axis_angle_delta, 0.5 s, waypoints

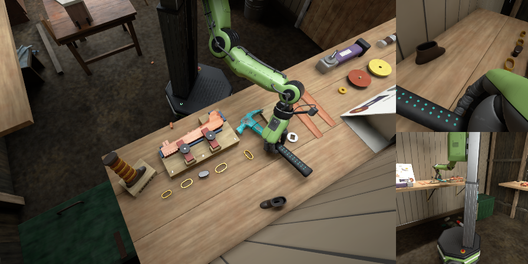R 538 -585 866, 41 -4 -91, -49 -85 -19, 25, tips 14 24 124, 24 64 125, 5 63 125, -10 42 56. Base. Camera 365 -970 1623, -16 40 -90, 94 35 -1

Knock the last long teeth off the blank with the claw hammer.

position: -1.4 0.1 3.9; rotation: -0.77 -0.61 -0.21 7.4; gripper: 1.0; thumb: 0.3 3.0 -1.0; index: -0.2 -1.6 -0.5; middle: 0.0 -1.6 -0.7; ring: 0.0 0.0 -0.1
base: 0.0 0.0 0.0
